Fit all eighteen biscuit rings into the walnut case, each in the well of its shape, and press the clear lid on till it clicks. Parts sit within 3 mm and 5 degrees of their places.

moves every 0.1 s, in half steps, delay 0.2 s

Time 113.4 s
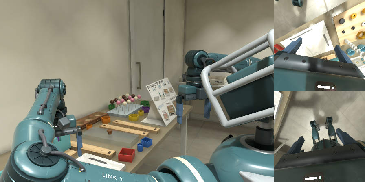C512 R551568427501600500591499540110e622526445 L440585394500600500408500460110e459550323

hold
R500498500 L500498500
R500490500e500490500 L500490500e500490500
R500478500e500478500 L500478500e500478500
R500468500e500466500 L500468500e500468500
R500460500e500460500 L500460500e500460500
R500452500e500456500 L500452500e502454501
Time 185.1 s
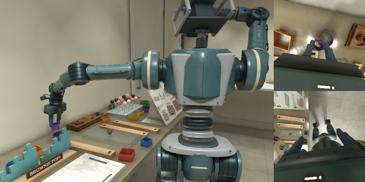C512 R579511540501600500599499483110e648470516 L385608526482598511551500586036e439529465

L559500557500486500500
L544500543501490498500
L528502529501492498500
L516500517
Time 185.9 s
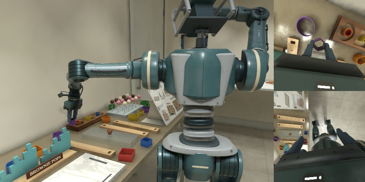C512 R579511541501600500599499483110e648470516 L401608542481598509539499592036e437526473

B511497497
B524494495
B537491492
B548488489
B556486486
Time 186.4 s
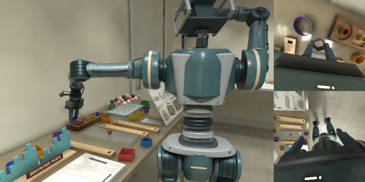C512 R581510544501600500598499482110e651470520 L403608547482598509540499592036e439526477

B562484485
B564484485
B564484485
B561485486
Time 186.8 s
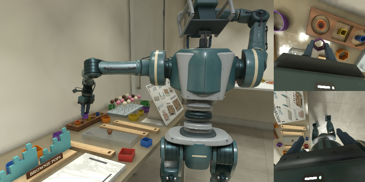C512 R593511564501600500598499479110e662470537 L416608574482598510543499590036e449526503

B555486487
B547488489
B536490491
B524494494
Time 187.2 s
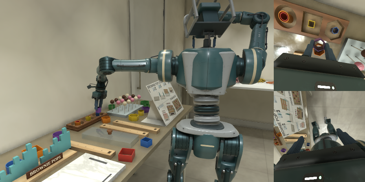C512 R608511588500600500597500475110e675470557 L431608604482598510547499588036e461526532

B511497497
hold
hold
hold
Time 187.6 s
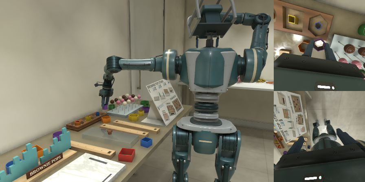C512 R616511598500600500596500473110e682470566 L439608618482598510548500587036e467526545

hold
hold
hold
hold
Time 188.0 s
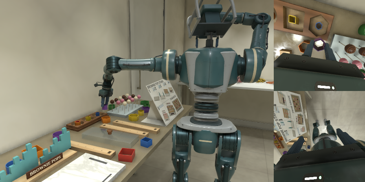C512 R615511597500600500596500473110e682470566 L438608617482598511548499587036e467526544

L492492503
L481486507
L457490515
L437502521
L436522518501500503500
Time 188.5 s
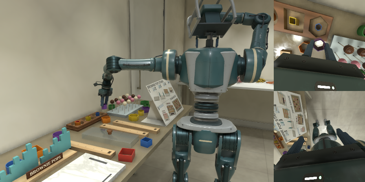C512 R615511597500600500596499473110e682470566 L437606618482598511548499587036e467526545

L452538513
L472538507
L488528501
L498514499
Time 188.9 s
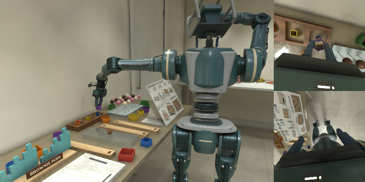C512 R615511597501600500596499473110e682470566 L425610621482598511548499587036e466528553

hold
L500500500
hold
hold
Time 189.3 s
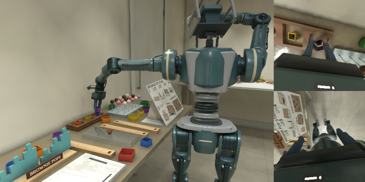C512 R615511597500600500596499473110e682470566 L424614622481598511548499587036e466529556

hold
L500502500
L500504500498498499500
L500508500
L500510500
L500512500
L500512500e498506504
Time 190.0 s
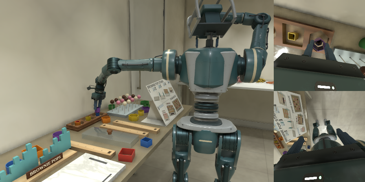C512 R615511597500600500596499473110e682470566 L424615622482598510548500588036e466529557

L500510500e499506502
Re498500499 L500510500e499506502
L501510498
L500512500
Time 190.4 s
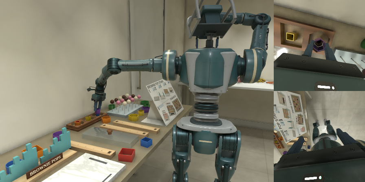C512 R615511597500600500596500473110e682470566 L424617622482598510548500588036e466530558

L500512500
L500512500
L500512500
L500510500
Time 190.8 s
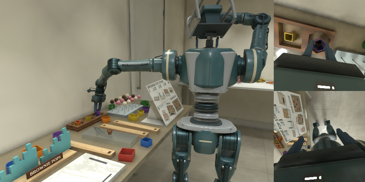C512 R615511597500600500596499473110e681470566 L424620622482598510548500588036e466530559

L500510500
L500512500
L500512500
L500512500
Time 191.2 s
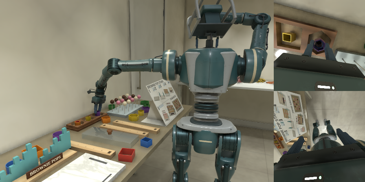C512 R615511597500600500596499473110e682470566 L424622622482598510548500588036e467530560

L500510500
L502506501
L501504498
hold
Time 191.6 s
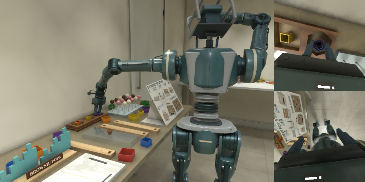C512 R615511597500600500596499473110e682470566 L424624622482598510548499588036e467531562

L500500500
hold
hold
hold
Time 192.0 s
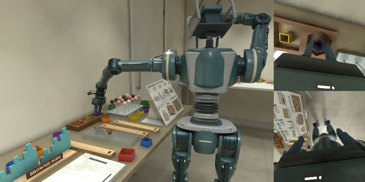C512 R615511597500600500596499473110e682470566 L424624622482598510548500588036e467531562

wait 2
L500500500500500500510
L500500500500500500508
hold
L500490500
L501476498
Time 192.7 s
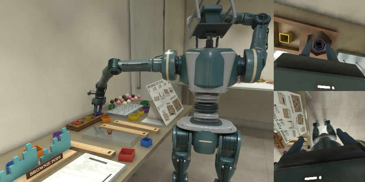C512 R615511597500600500596499473110e682470566 L424624622482598510548500588045e467531562

L506454496
L514432493500500500514
L520412494500502500500
L523398498500504500500e502484450
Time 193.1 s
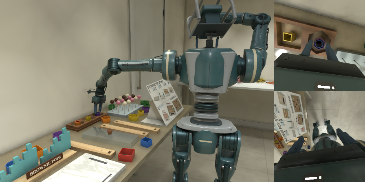C512 R615511597501600500596499473110e681470566 L424620621482598510548500588044e466530558

L528396507500508500500e503490457
L534398518502510501500
L550416535502518501500
L569442546501526503500
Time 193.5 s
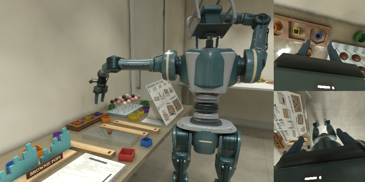C512 R615511597501600500596499473110e681470566 L429599621482598511550500586058e467526548

L585468558501532503500
L592488563503534504500
L595500565504534502500e498510537
L595502565504536502500
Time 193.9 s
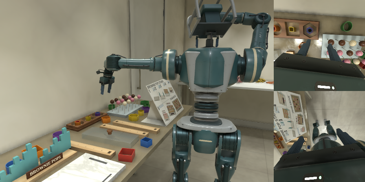C512 R615511597501600500596499473110e682469566 L442586630482597515564500577058e467524548

L595500565504536502500
L595500565504536502500
L596500563504536502500
L595500565504536502500
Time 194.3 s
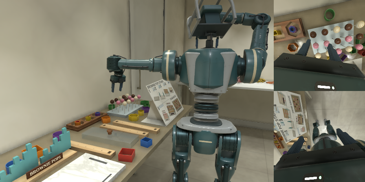C512 R615511597500600500596500473110e681470566 L462586643484596522581500558058e466526557

L595500565504536502500
L595500565504534500500
L596500563504534500500
L594500562504536500500
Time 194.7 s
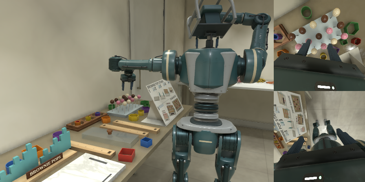C512 R615511597501600500596499473110e681470566 L482586657489596527594500535058e468528569

L595500565504536500500
L595500565504536500500
L595500565504536500500e534506573
L596500563504536500500
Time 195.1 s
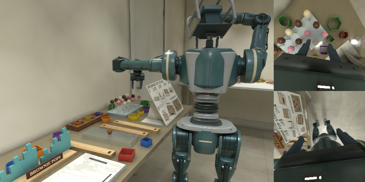C512 R615511597501600500596499473110e681470566 L501586670497595532599499511058e472531584

L594504564504534500500
L593516561504534500500
L581538554505530498500
L565566544505526498500
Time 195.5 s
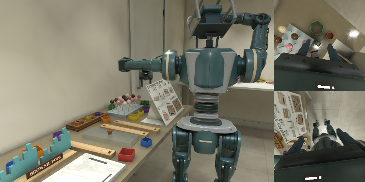C512 R615511597501600500596499473110e681470566 L521587683506594534599499485058e481533600

L547592527503518499500
L532602511502512501500
L520596496
L512580488501502498500
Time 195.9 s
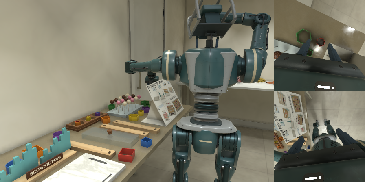C512 R615511597501600500596499473110e682470566 L536599693513593535594499467058e490538610

L508560488
L503540493
L502522496
hold
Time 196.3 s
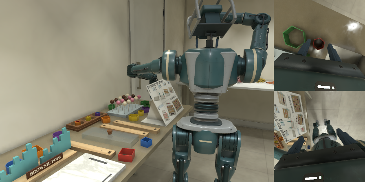C512 R615511597500600500596499473110e682470566 L539616692514593535593499465058e493544612

hold
L500500500
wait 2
L500510500
L499518502
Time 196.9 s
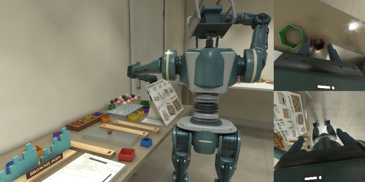C512 R615511597500600500596499473110e682470566 L539619691514593535594499465058e493545612

L499526502
L499526502500498500500
L500522500
L500514500
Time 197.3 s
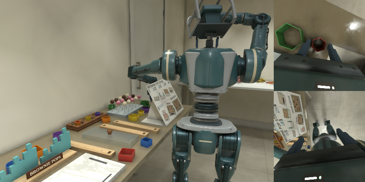C512 R615511597500600500596499473110e682470566 L539623691514593535594499465058e494546612

hold
hold
L500500500500500500485
hold
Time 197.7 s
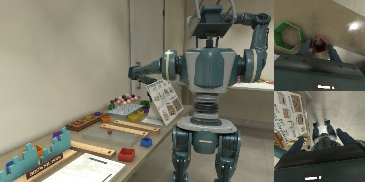C512 R615511597500600500596499473110e682470566 L539625691514593535594499465058e495548612

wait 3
L500500500500500500496
L500498500
L500484500
L500466500e492480498
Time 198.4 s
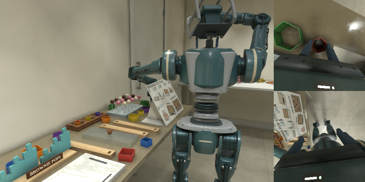C512 R615511597500600500596499473110e682470566 L539625691514593535594499465046e495548612

L500438500e487470498
L498416499
L496398498500498500500
L494390495500496500500
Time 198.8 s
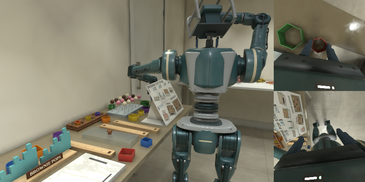C512 R615511597501600500596499473110e682470566 L539621691514593535594499465046e494544612

L485388491500494500500
L472390485500490500500
L455404474500484500500
L437426461500478500500
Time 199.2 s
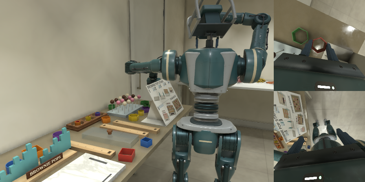C512 R615511597500600500596499473110e682470566 L538596690513593536595499468046e489537609

L415458451500470500500
L402484445500466500500
L398498441498464499500
L398500439498464499500
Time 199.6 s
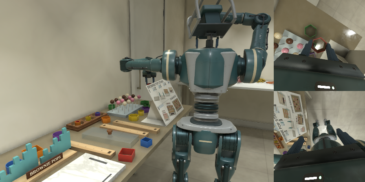C512 R615511597500600500596500473110e681470566 L525580683507592538598500482046e480532599

L398500439500464500500
L398502441500464500500
L398502441500464500500
L398500441499464502500
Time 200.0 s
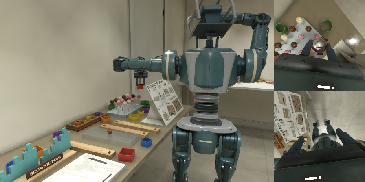C512 R615511597500600500596500473110e681470566 L504580670498592538600499508046e471530582

L398500441499464502500e483496428
L398500441500464500500
L398500441500464500500
L397500438498464499500
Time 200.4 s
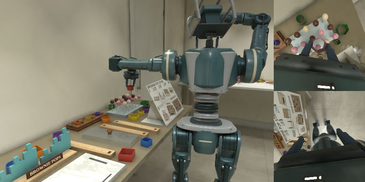C512 R615511597500600500596500473110e682470566 L483580658487592536594500534046e467527566

L398500439500464500500
L398500441500464500500
L398500441500464500500e503498453
L398502441500464500500e503504461
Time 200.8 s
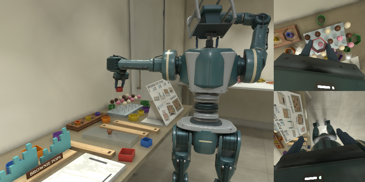C512 R615511597500600500596500473110e682470566 L464580646480593532584499554046e466526553

L398506441499464502500
L401518442499466502500
L416544449499472502500
L433572459500476500500
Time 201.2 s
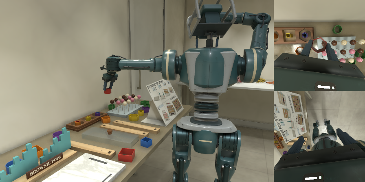C512 R615511597501600500596499473110e682470566 L440580632472592526565499576046e467526544

L453594473500484500500e498514508
L472602485500490500500
L486592491
L494576495499498502500
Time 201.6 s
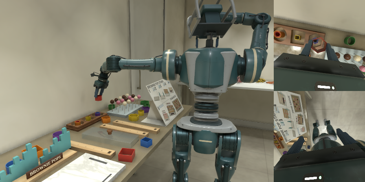C512 R615511597500600500596500473110e682470566 L425594624468593520551499586046e467526544

L497554496
L500534500
L500516500
hold
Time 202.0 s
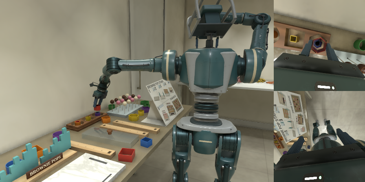C512 R615511597500600500596500473110e682470566 L423610622467592519548500587046e467528549

hold
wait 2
L501500498
L502504496501498498500
L502508496
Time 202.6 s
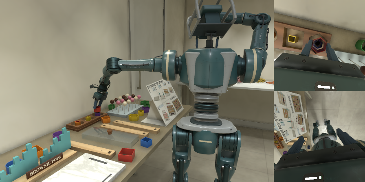C512 R615511597500600500596499473110e682470566 L423612622467592519549500587046e467528550

L501510498
L500510500
L500510500
L500510500e498506499
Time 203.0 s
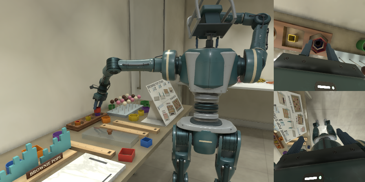C512 R615511597500600500596499473110e681470566 L423614622467593519548499588046e466528550

L500510500
L500510500
L500512500
L500512500
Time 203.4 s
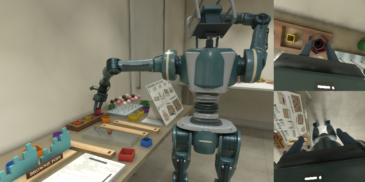C512 R615511597501600500596499473110e681470566 L423616622467593519548499588046e466529550

L500510500
L501510498
L501510498
L500512500
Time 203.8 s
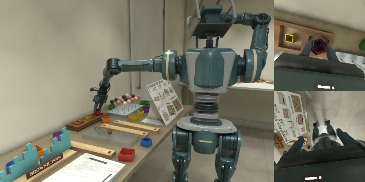C512 R615511597501600500596499473110e682470566 L423618622467593519548499588046e466530552

L500512500
L500510500
L500510500
L501510503
